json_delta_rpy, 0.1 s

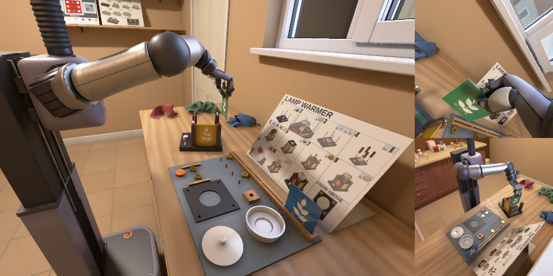R 577 -32 255, 14 -5 -99, 95 -29 14, 0, tips 12 35 104, 20 43 106, 5 44 105, -8 36 47. Base. Camera 232 -715 458, 33 82 -47, 93 -36 2

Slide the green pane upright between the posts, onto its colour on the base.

{"arm": {"position": {"x": -1.0, "y": 7.7, "z": -4.9}, "rotation": {"roll": -0.1, "pitch": 0.0, "yaw": -0.4}}}
